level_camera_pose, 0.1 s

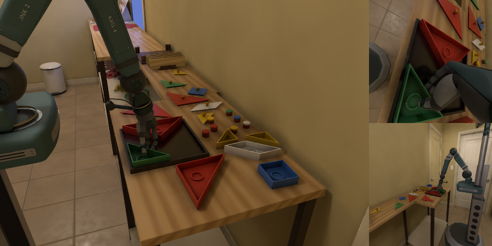R -120 508 744, 6 86 -51, 27 48 84, 21, tips 15 12 124, 21 48 122, 4 48 120. Base. Camera 532, 0 48 88, 100 1 0
R470627436506586449527548584021t500500500i500500500m500500500 B500500500

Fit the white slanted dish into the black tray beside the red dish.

R470627436506586449527548584017t500504500i500499499
